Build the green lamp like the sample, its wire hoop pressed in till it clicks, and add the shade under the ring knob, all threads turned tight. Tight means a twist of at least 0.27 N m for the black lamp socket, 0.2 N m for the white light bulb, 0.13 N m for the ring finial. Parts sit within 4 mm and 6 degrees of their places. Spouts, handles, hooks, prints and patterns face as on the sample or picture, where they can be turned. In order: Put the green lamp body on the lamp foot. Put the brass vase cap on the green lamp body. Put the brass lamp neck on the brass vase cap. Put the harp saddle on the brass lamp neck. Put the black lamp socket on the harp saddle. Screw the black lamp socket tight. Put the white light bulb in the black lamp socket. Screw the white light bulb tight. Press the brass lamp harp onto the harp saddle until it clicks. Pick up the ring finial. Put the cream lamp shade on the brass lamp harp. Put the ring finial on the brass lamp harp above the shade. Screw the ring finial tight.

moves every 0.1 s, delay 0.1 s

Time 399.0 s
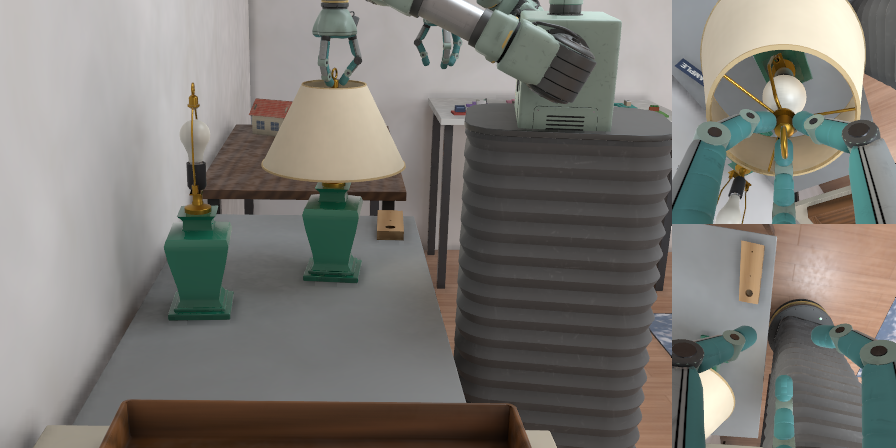C517 R570562793500600500592500461056t500464646i531518647m469518647e627535819 L502563711500600500599500511019t500518646i514491646m484491646e520507643

L502499498500433500500m499500500e497508503
L502499499500433500500i502499500
L501499499500434500500t500501500
L501498498500433500500t500501501m499499501
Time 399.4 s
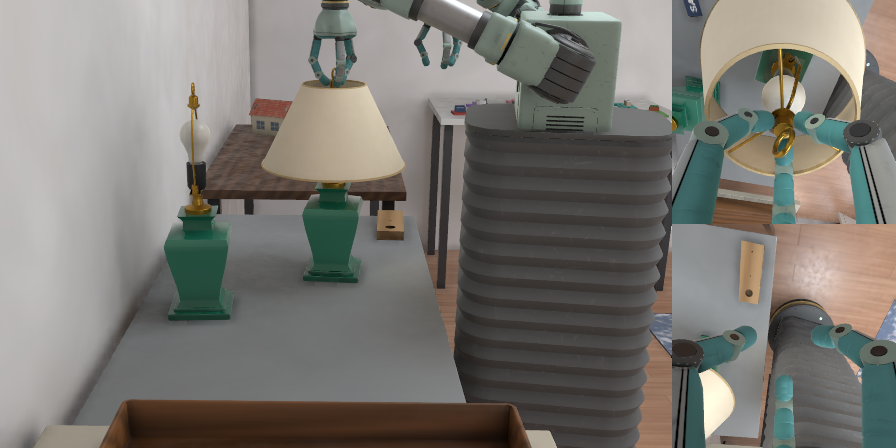C517 R570562793500600500592500461056t500464646i531518647m469518647e627535819 L502563711501600500565500576021t500519646i516490646m484491646e519508643

L501498498500433501500
L501499498500433501500i501500500
L501499499500434500500
L501499499501434500500
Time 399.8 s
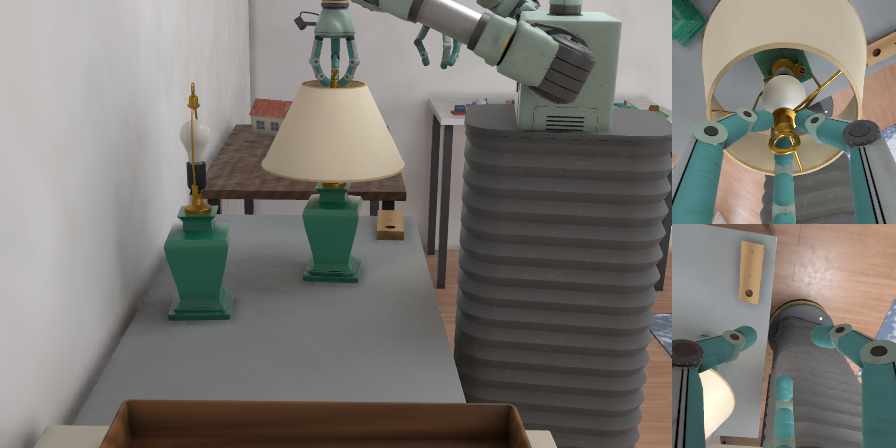C517 R570562793500600500592500461056t500464646i531518647m469518647e627535819 L502563711500600500495500600023t500520647i517490646m483490647e519510643

L501499499501433500500e496510502
L502499498500433500500
L501499498500433500500
L501499498500433500500
